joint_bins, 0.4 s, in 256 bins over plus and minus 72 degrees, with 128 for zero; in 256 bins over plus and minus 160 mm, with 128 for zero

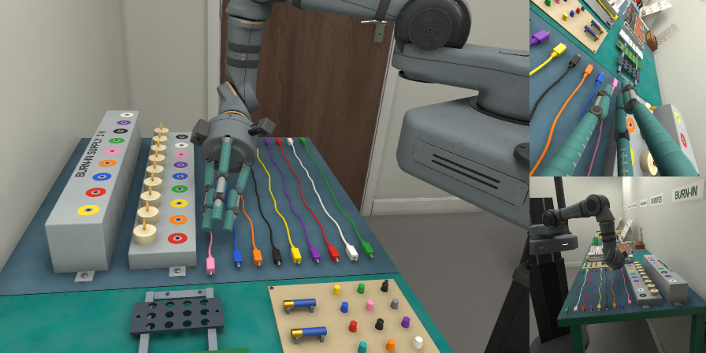R joints -23 -8 72 103 44 80 -108, 286 398 49, -72 56 -42, -33 25 91, 22. Torso joints 767. Base. Camera -219 686 415, 72 -54 -44, -57 -82 6

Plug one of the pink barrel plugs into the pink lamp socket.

127 128 129 129 130 127 127 45 128 128 128 128
